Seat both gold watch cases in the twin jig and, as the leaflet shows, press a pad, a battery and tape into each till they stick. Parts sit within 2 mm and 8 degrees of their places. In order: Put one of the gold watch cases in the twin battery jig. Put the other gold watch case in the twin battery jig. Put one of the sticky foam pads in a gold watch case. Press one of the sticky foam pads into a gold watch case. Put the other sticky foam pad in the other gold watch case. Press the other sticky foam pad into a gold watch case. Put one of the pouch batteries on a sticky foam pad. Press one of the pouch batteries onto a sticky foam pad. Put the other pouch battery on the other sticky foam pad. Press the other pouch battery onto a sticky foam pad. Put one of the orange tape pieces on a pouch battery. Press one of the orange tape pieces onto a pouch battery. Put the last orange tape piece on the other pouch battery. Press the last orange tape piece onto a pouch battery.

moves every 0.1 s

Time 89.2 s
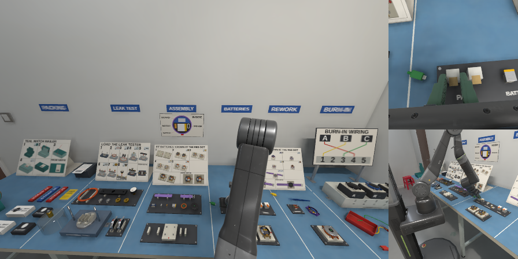C521 R548674394503578563600500496015e545536337

hold
hold
hold
R500499499500500500496
R500499499500500500505
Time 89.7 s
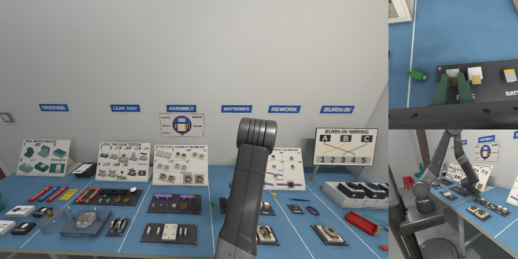C521 R548674394503578563600500496014e545536336

hold
R499500499
hold
hold
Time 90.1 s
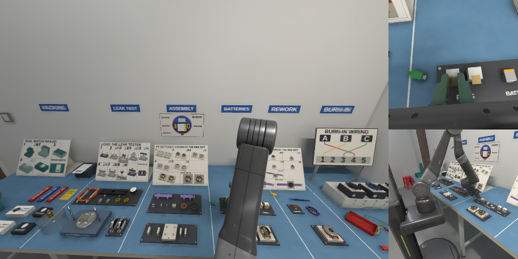C521 R548674394503578563600500496014e545536337

R501491497
R504483492
R510479480
R517480469
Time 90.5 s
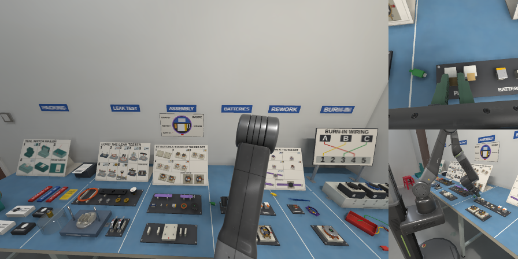C521 R550668390502578563600500496014e542531330

R521485462
R523492459500500500500
R523498458
R523501459
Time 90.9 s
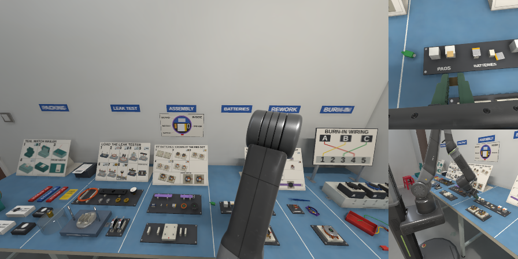C521 R560664373502578563600500496014e546527318

R522506460
R521512462
R514516473
R508516486
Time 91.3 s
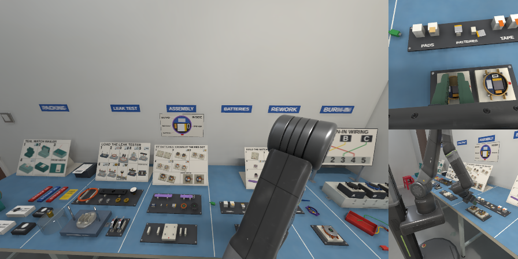C521 R568669358502577563600500496014e558529313

R502510495
hold
hold
hold
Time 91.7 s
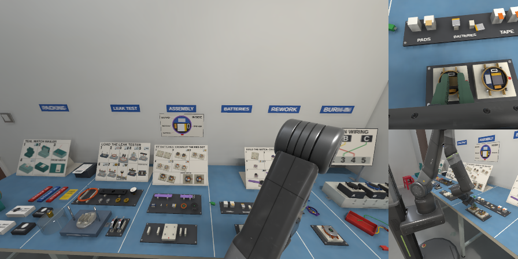C521 R569671357502578563600500496014e562531313

R499503500
R499506500
R500505500
R500502500500500500510
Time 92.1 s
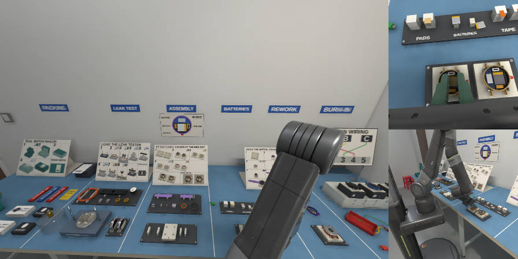C521 R569673357502578563600500496014e564533314

R499501499500500500507
hold
hold
hold
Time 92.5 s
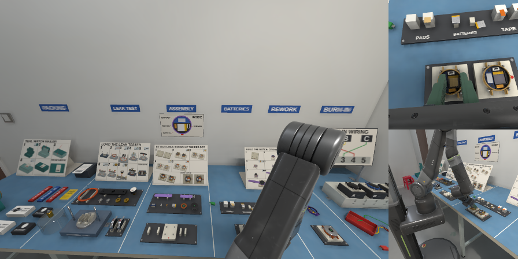C521 R569673357502578563600500496021e565533315

hold
hold
hold
R507499501
R514500502
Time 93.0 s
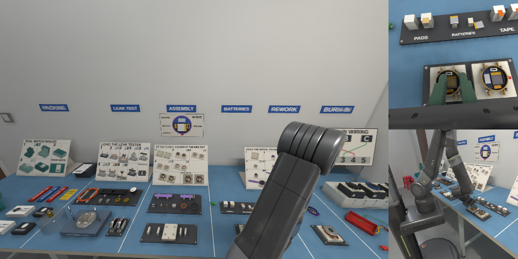C521 R571673357502578563600500496021e565533314

R511503502
R503506501
R500504500
R499502500
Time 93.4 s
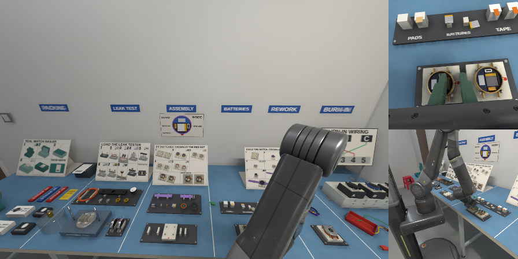C521 R573675358502578563600500496021e567535315

hold
R499502500
hold
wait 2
R499495500
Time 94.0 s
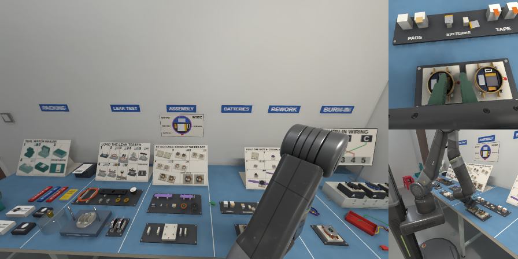C521 R573675358502577563600501496021e568535315

R499487501
R497479505
R494475512
R488479527
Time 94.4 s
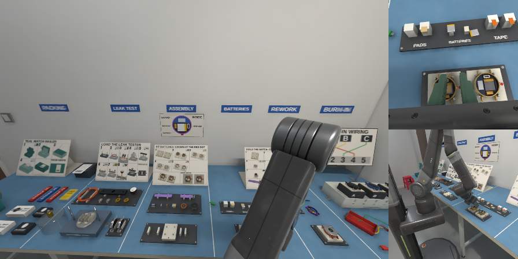C521 R572668360502578563600500496021e557529313

R482485541
R479493548
R479498549
R479505548
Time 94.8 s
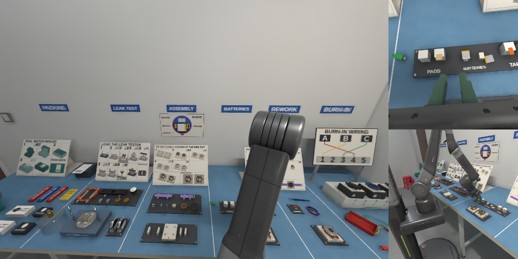C521 R564664379502578563600500496021e546528320

R480510545
R486515532
R493516517
R498511506
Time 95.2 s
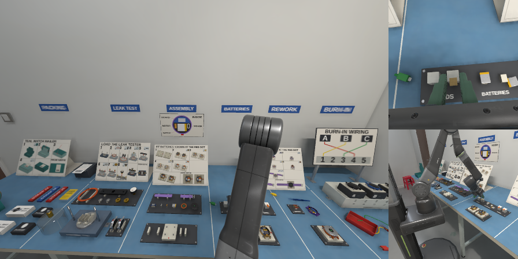C521 R558670393502578562600500496021e545533332

hold
hold
hold
R500504498
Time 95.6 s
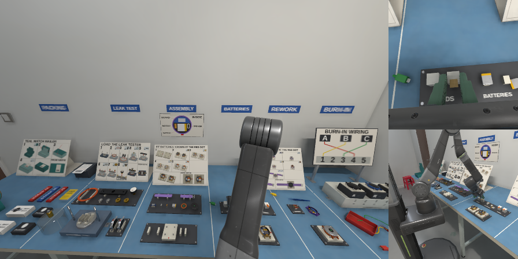C521 R558671394502578563600500496021e546534333

R499507497
R499507498
R499504499
hold
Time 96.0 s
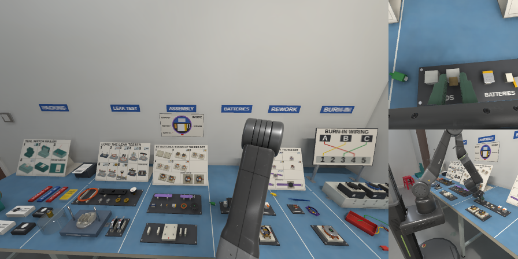C521 R558674393502578563600500496021e548536335

hold
hold
R500499499500500500489
hold
hold
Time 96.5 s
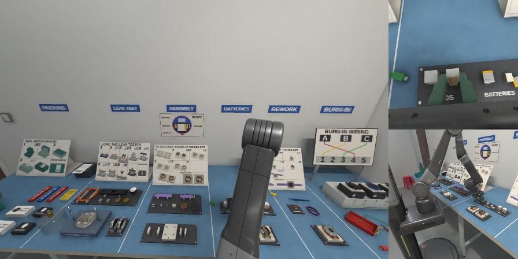C521 R558674393502578563600500496021e548536335

hold
hold
hold
hold
R499499500501500499496
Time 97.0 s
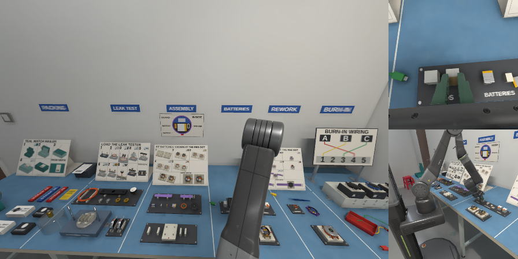C521 R558674393502578563600500496014e548536335

R499499500501500499505
R500500499500500500500
hold
hold
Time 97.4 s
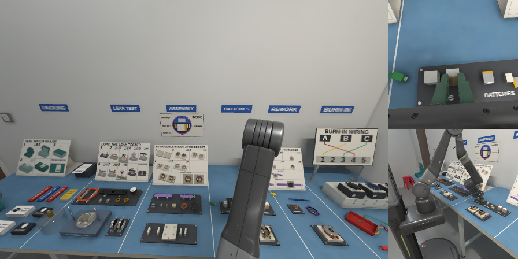C521 R558674393503578563600500496014e549536335

hold
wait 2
R502490496
R506481491
R515477480
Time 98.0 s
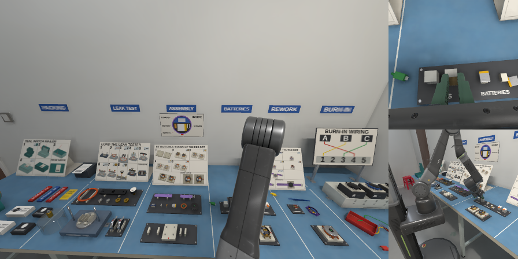C521 R559670392502578563600500496014e546533331

R526480469
R532486461
R534493459
R534498459
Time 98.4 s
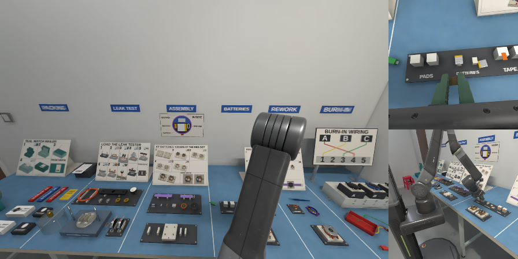C521 R572664377502577563600500496014e550528319

R534501459
R534506460
R532512463
R523516473
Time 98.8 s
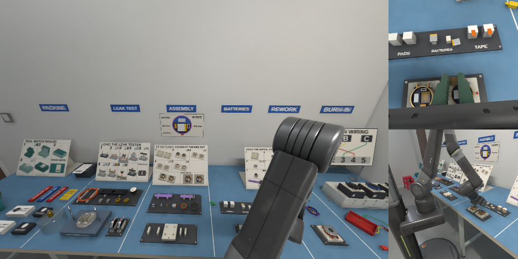C521 R585666362502577563600500496014e561530311

R512517485
R503511495
hold
hold
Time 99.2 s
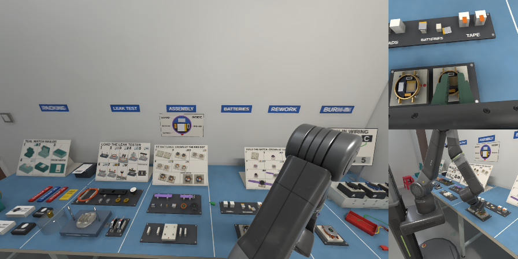C521 R589671356503578563600500496014e568534311

hold
R499500499
hold
R499501499
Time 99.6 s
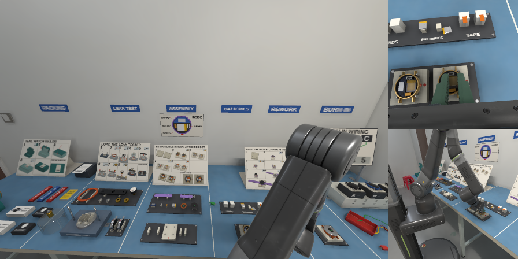C521 R589671356503578563600500496014e568534311

R499504500
R499505500
R499504499
R499502499500500500510
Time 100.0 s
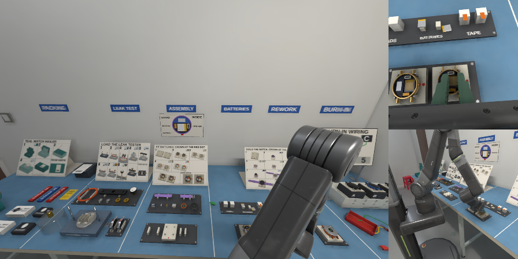C521 R589673356503578563600500496014e570535311

R499500500500500500507
R499499500
hold
hold
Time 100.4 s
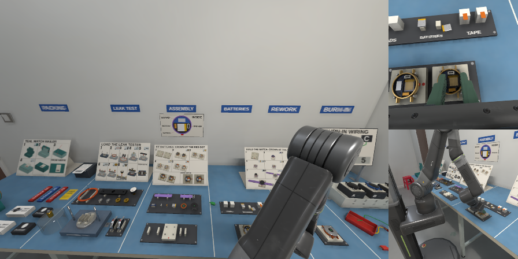C521 R589673356503578563600500496023e570535311

hold
hold
hold
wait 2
R507499501
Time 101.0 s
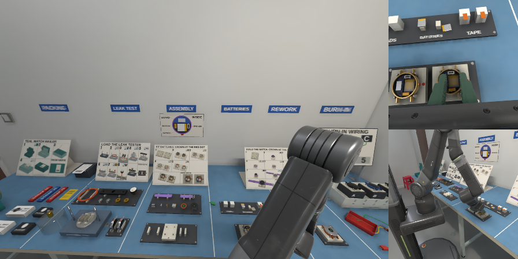C521 R589673356503578563600500496021e570535311

R513500503
R510503502
R503505500
R500504500
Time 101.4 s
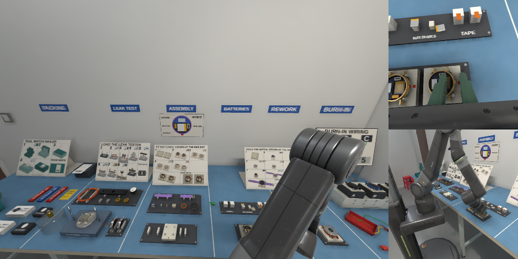C521 R593675357502578563600500496021e572537312

R499502500
R499501500
R499502500
hold
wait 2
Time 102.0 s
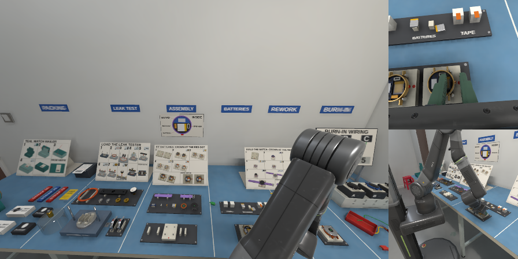C521 R593675357502577563600500496021e573537312

R499495500
R499488501500500500507
R497480504
R494476509
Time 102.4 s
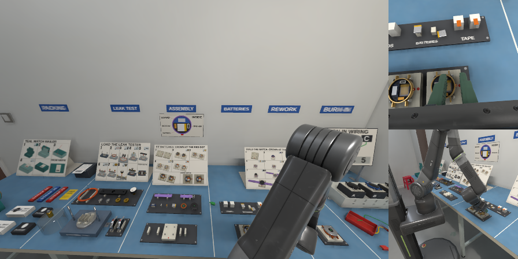C521 R593669358502577563600500496021e568534311

R487479521501500499500
R481484532
R478491538501499500500
R478496540502500500500
